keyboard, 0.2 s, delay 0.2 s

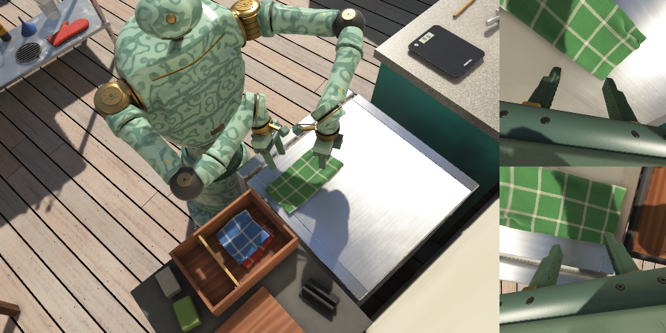R -24 1073 613, 27 90 -33, -42 -20 -89, 60. L 128 1063 606, 4 100 -6, 38 4 92, 59. Base. Camera 1177, -9 87 48, 99 10 0

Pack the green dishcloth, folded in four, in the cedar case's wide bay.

R> d9 f3 w7 i2 e7 l3 L> a7 f3 s15 i1 e7
